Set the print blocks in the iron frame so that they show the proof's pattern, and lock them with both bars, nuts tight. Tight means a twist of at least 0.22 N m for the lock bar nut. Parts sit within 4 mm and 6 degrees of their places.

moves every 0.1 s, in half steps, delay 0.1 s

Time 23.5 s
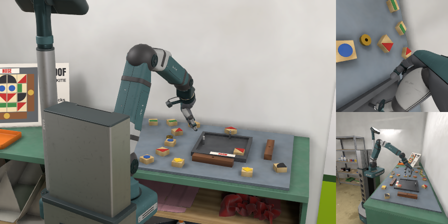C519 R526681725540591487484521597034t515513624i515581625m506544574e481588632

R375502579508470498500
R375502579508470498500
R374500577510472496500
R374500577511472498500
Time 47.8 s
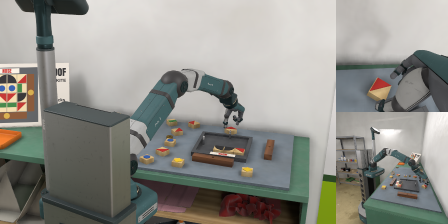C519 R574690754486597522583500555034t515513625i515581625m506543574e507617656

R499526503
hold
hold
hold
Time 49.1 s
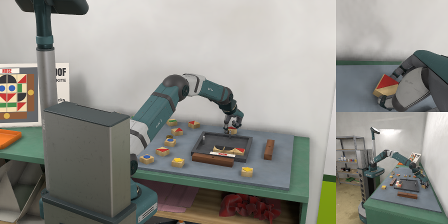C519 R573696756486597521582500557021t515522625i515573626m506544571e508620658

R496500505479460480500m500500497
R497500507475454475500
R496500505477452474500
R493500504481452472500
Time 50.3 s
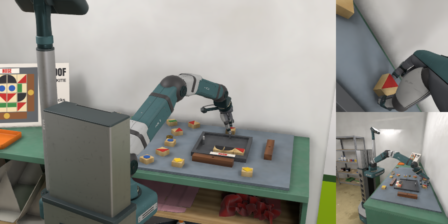C519 R573696756529595494523500597021t515522625i515572626m507544567e506621661

R493436488t501512497i502488497
R477418458i502487497m500500497
R461426428t501512498m500500497
R447450401498502501500m500501498
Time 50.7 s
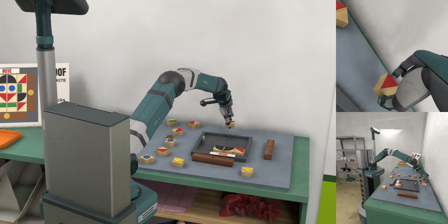C519 R571686753529595494523499597021t515522624i515572625m507544565e503614656

R438480388498502501500
R434498381498502501500
R434500381498504501500
R435500383
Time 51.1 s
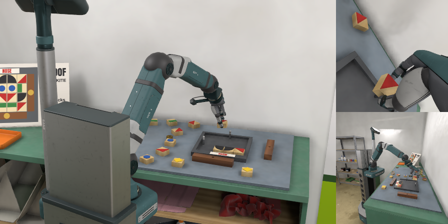C519 R559680731530595494524499597022t515522625i516572625m507545563e492595639

R439504389498504501500
R454516413
R471526445
R487522475
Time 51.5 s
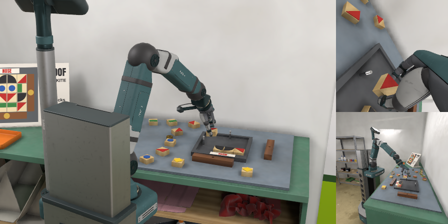C519 R546681709530595494526498597022t515522625i516572625m507545563e482585623

R496508490
hold
hold
R500500500498500501500
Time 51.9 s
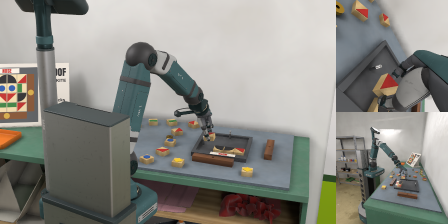C519 R545683706529595493526499597022t515522625i516572625m507545563e481585622

Rt502513498i501488498m500500499
R500500500
R500504500
R502524499
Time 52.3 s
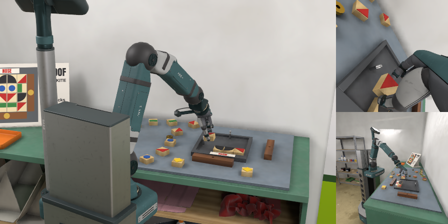C519 R545683706529595492526500597021t515522625i515572626m507545563e481585622

R502546499500502500500
R502552499
R502544499
R506526499501500497500
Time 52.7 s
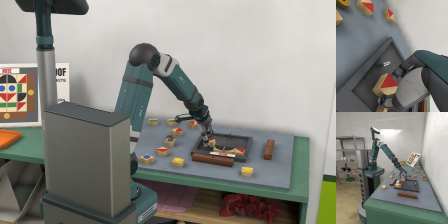C519 R545691706529595492527500596021t516522625i515572626m507545562e483586625

R512510497t501509498i501491498
R510502496t500503500i500497500
Rt500499500i500501500
Rt499497500i500503500
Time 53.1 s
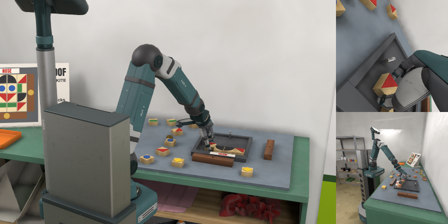C519 R547694706530595492527500596022t517522625i515572626m507545562e485587627

Rt499495500i500505500
Rt499494499i500506499m500499505
Rt499496500i500503500m500498507
Rt500499500i500500499m500499508
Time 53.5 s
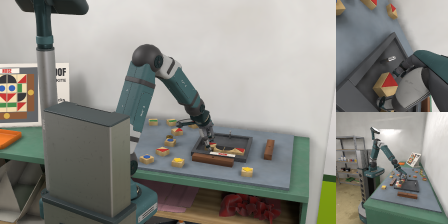C519 R547694705530595492527500596029t516517625i515577626m507545563e485587627

R500498500498500501500i500499500m500500506
R499496503493500507500t500501500i500499500m500500505
R501494506485502514500
R501492509478502521500
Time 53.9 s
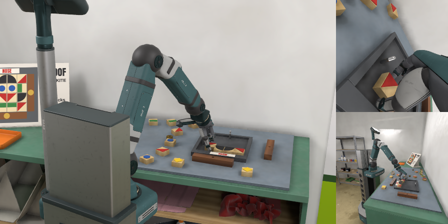C519 R547694705528595490527502596030t515516625i515578625m507544572e485587627

R501488509472502524500
R500488507472502524500
R499490505476502519500
R499496494486502511500
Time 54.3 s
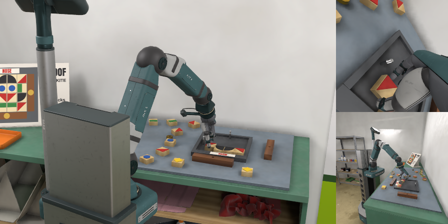C519 R546692706513595472526523594029t515516625i515578625m507543574e489590632

R498500482495500503500
R499502475
R499502475
R499502475499500498500
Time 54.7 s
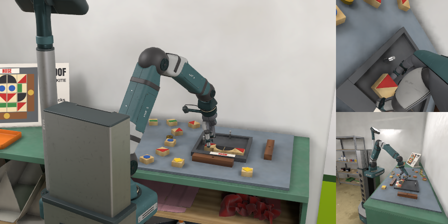C519 R546692703509594467525530592029t515516625i515578625m507543574e490591632

R498500478
R499500487
hold
Ri500498500
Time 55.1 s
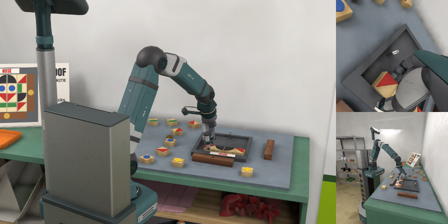C519 R545692700509594466526530592030t515516625i515579626m507543574e488589630

R501500497i500497500
R502500499
R503500505
R504494514500498500500i500496500
R502468515
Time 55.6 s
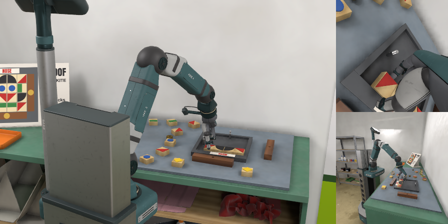C519 R545692700509594466525531592029t515516625i515578626m507543574e489589630

R493444516t500496500i500504500
R466446537505500501500
R440464567511500503500i500505500
R423482589514500503500
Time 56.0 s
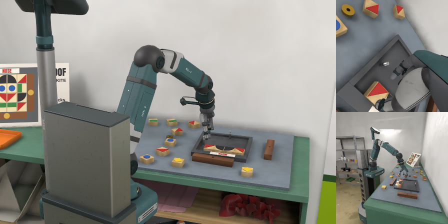C519 R541682706509595469525528593033t515513625i515580626m507543574e486588629

R417494595515502505500
R416500596515502505500
R414500597516502507500
R412500598516502507500
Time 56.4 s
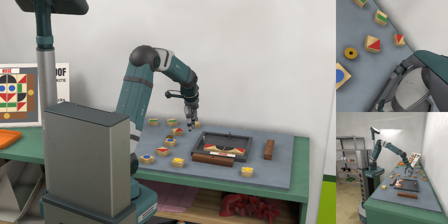C519 R525681726506597478525520595035t515512625i515581626m507543574e483590635

R412500598515504509500
R412502598515504509500
R414502597515504509500
R414502597516506511500
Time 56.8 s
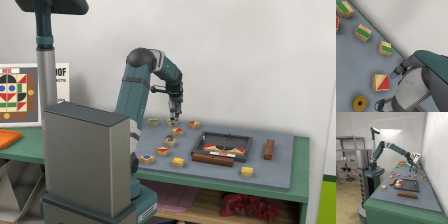C519 R508681746500599488526512596035t515512625i515581626m507543574e479594644

R414502597515506512500
R414502597515506512500
R414500597516506514500
R416500593514508515500
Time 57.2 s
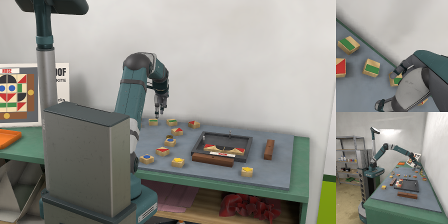C519 R491681766491600497529505596035t515512625i515581626m507543574e476601654

R420502591514508515500
R430502581513506513500
R444502565509506511500
R466500537
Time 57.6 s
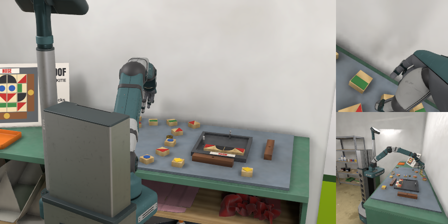C519 R475681784482598506534501594035t515512625i515581626m507543574e471611665

hold
R498500501503500501500
hold
R500500500
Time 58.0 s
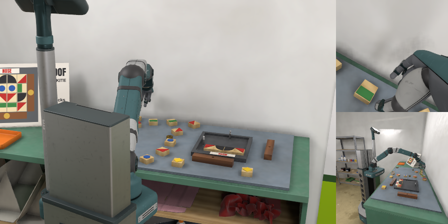C519 R472681787480598507535500594035t515512625i515581626m507543574e470614668

R496504500
R478524506502500503500
R459550513503500505500
R462568514
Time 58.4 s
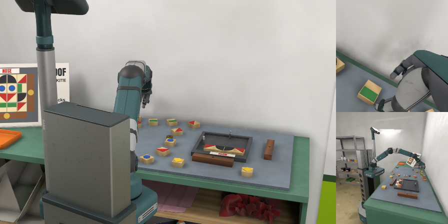C519 R469685788479597508535500594035t515512625i515581626m507543574e469615669

R478568506502500503500
R492542502
R497516499
R500502500500500500500
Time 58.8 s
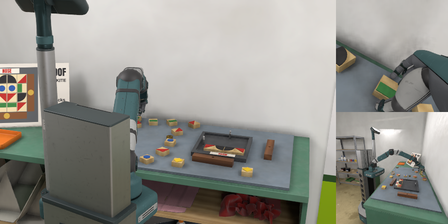C519 R465696790477597509535499594035t515512625i515581626m507543574e467619672

hold
R500498500
hold
hold
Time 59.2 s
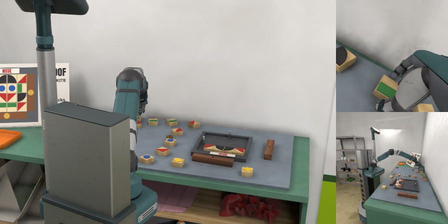C519 R465696790477597509535499594035t515512625i515581626m507543574e467619672

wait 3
Rt500513500i500488500
hold
Rt500512500i500488500
Rt500504499i500496499
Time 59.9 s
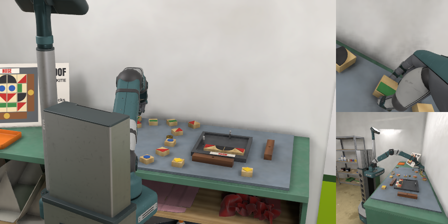C519 R465696789477597509535499594022t515521625i515573626m507543574e467619672

Rt500504498i501494498m500500497
hold
R502500499500506504500t500505499i501495499m500500497
R502500496506516513500m500500497
R504500495512528523500
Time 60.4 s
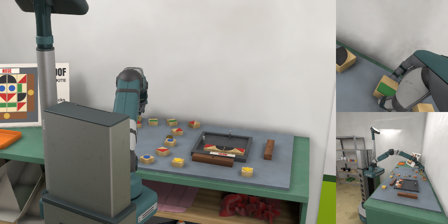C519 R465696789476597510536500593022t515520624i515572625m507543571e467619672

R504502495517536532500m500500497
R506506494522538536500
R505506492527538537500
R504506491529534536500
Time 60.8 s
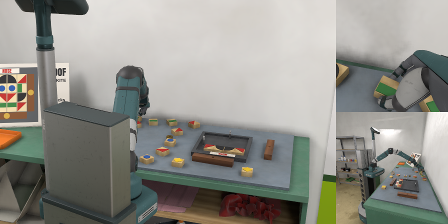C519 R465696789461588528557499582022t515521624i515572625m507544568e468615669

R503506493530528533500
R504506495522520524500t500502500i500498500
R502502496512510512500t500499500i500501500
Rt500498500i500502500
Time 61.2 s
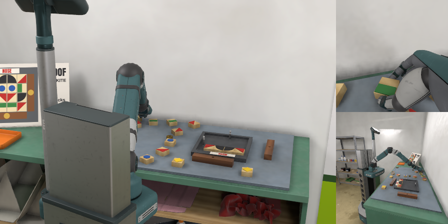C519 R465696789451570552573500569022t515521624i515572625m507544567e468612667

R498500501500500500500t500496500i500504500
Rt500494500i500506500m500500502
Rt500495500m500500504
Ri500503500m500500505
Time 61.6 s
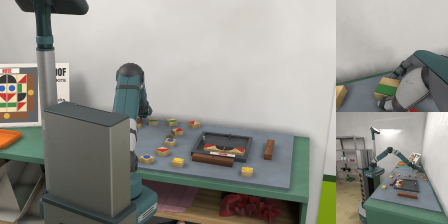C519 R465696789450568553573500568028t515517624i515576625m507543568e468612667

Rm500500504
R500490500494496494500m500500503
R499476503486490485500
R499468505477480474500
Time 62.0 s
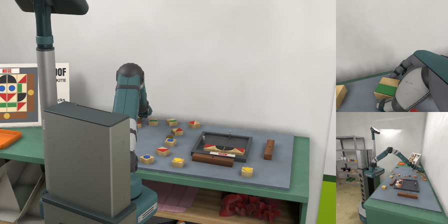C519 R465696789451570552573500569032t515514624i515579625m507543573e468612667

R497476507470470467500
R495486508469464460500
R495492508472458458500
R495494508477454458500
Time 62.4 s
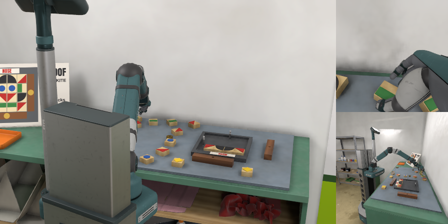C519 R465692789461587529558499582032t515514624i515579625m507543574e468613668

R494496506482450459500
R493498504485450460500
R492498502490448461500
R492498502495448461500
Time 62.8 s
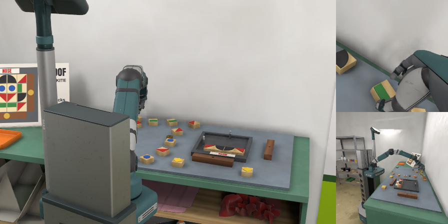C519 R465691789483598505526499596032t515514624i515579625m507543574e467619672

R491498501498446462500
R492498498502446461500
R492500498507446461500
R493500497509448462500
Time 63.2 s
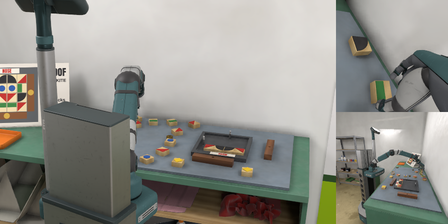C519 R464691789510599502488499599032t515514624i515579625m507543574e466621673

R492502495513450459500
R494504494517452459500
R495504491522454459500
R495514491525460461500
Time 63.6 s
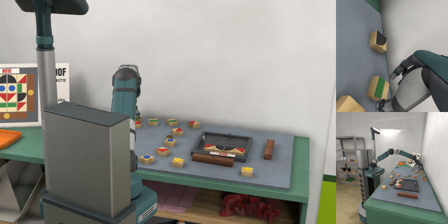C519 R464691789534592519453499588032t515514624i515579625m507543574e464617671

R496530493526466465500
R499532494519476474500t501512500i500488500
Rt500504500i500496500
R500504500503498498500t500504500i500497500
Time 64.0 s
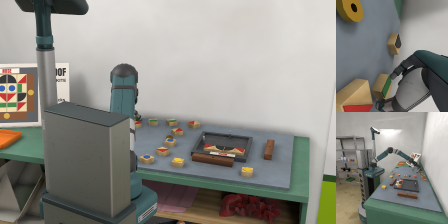C519 R464695789548576544433500574029t515516624i515577625m507543574e463613668

R500500500i500498500
R500502500500500500500t500505499i500493499m500500498
Rm500500497
R501498502494504506500t501506499i501494499m500500497
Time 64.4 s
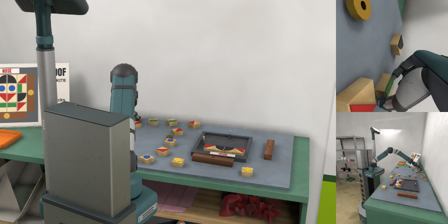C519 R464696789548575545432500573023t515520624i515572626m507543573e463613668

R502498503486514516500m500500497
R503498505481524526500t500505499m500500497
R503498505478530532500m500500497
R503498505481526526500
